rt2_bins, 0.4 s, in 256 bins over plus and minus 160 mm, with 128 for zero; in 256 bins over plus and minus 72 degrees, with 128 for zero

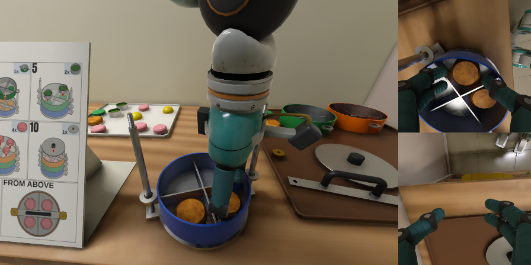R 456 -364 103, -1 0 -100, -33 95 0, 57, tips 0 -38 145, 12 37 146, -12 36 146. L 364 67 59, 8 -1 -100, -99 -6 -8, 49, tips 0 34 146, 12 -32 147, -12 -32 147. Base. Head 24 30. Camera 191 37 259, 79 35 -50, 41 -91 0

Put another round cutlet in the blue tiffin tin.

0 128 128 128 128 128 128 138 128 128 128 128 128 128 128 128 128 129 131 142 128 128 132 153 128 129 128 128 126 128 128 127 128 128 128 128 128 128
